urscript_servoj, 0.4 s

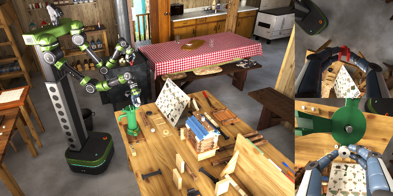R joints 1 40 74 -28 -85 -138, 732 -280 280, 0 0 -100, -68 73 0, 22, tips 0 -20 145, 12 19 146, -12 19 147. L joints 14 23 124 -23 -110 -161, 521 370 371, 0 1 -100, 67 74 1, 18, tips 0 18 144, 12 -17 145, -12 -17 145. Torso joints 719. Base. Camera 1132 -1573 1190, -20 82 -54, 98 19 -7
servoj([0.0113, 0.7057, 1.2847, -0.4891, -1.4772, -2.4103]) # right
rq_move(210) # right
set_thumb([0.000, -0.020, 0.145]) # right
set_index([0.012, 0.019, 0.146]) # right
set_middle([-0.012, 0.019, 0.147]) # right
servoj([0.2377, 0.3979, 2.1610, -0.4034, -1.9148, -2.8142]) # left
rq_move(218) # left
set_thumb([0.000, 0.018, 0.144]) # left
set_index([0.012, -0.017, 0.145]) # left
set_middle([-0.012, -0.017, 0.145]) # left
set_torso([0.719])
set_base([0.000, 0.000, 0.0000])

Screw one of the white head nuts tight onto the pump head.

servoj([0.0374, 0.6673, 1.3541, -0.3203, -1.3868, -2.6857]) # right
rq_move(180) # right
set_thumb([0.000, -0.028, 0.145]) # right
set_index([0.012, 0.026, 0.146]) # right
set_middle([-0.012, 0.025, 0.147]) # right
servoj([0.2374, 0.3983, 2.1619, -0.4039, -1.9157, -2.8146]) # left
rq_move(247) # left
set_thumb([0.000, -0.005, 0.134]) # left
set_index([0.012, 0.003, 0.137]) # left
set_middle([-0.012, 0.005, 0.134]) # left
set_base([0.000, 0.000, 0.0002])
